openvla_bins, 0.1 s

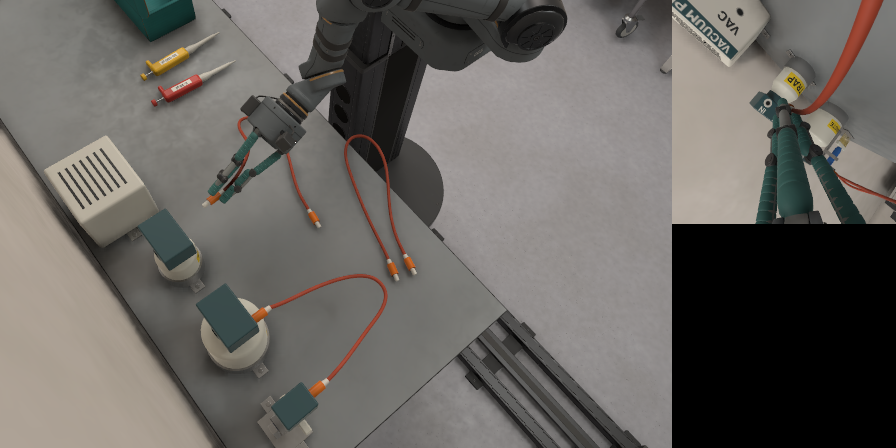R -225 -64 1033, -67 73 8, 26 13 96, 18. Base. Camera 1064, 6 -42 -91

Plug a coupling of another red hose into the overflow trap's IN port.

120 130 124 128 128 129 0 128 128 128
